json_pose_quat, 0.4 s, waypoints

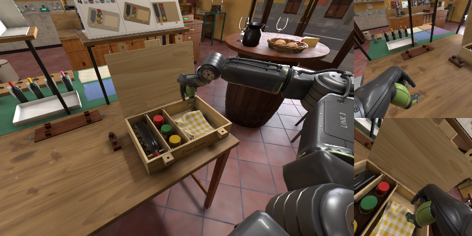R 543 -388 171, 5 -1 -100, 100 -5 5, 13, tips 15 27 125, 16 67 125, 6 43 74, -10 40 66, -22 39 59. L 560 288 144, -13 -48 -87, -99 14 7, 8, tips 15 -30 124, 16 -63 125, 6 -43 74, -10 -40 66, -21 -39 60. Base. Head -33 40. Camera 94 -46 547, 64 -42 -64, -54 -84 0
{"right": {"position": [0.543, -0.388, 0.171], "rotation": [0.021, 0.725, 0.688, 0.017], "gripper": 0.013, "thumb": [0.015, 0.027, 0.125], "index": [0.016, 0.067, 0.125], "middle": [0.006, 0.043, 0.074], "ring": [-0.010, 0.040, 0.066], "little": [-0.022, 0.039, 0.059]}, "left": {"position": [0.560, 0.288, 0.144], "rotation": [0.215, 0.641, -0.722, 0.144], "gripper": 0.008, "thumb": [0.015, -0.030, 0.124], "index": [0.016, -0.063, 0.125], "middle": [0.006, -0.043, 0.074], "ring": [-0.010, -0.040, 0.066], "little": [-0.021, -0.039, 0.060]}, "base": [0.000, 0.000, 0.000], "head": [-0.575, 0.699]}

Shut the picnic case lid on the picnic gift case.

{"right": {"position": [0.550, -0.356, 0.171], "thumb": [0.015, 0.026, 0.125], "index": [0.015, 0.067, 0.126], "little": [-0.021, 0.039, 0.059]}, "left": {"rotation": [0.216, 0.641, -0.722, 0.145], "index": [0.015, -0.063, 0.125]}, "base": [-0.006, -0.030, -0.003]}
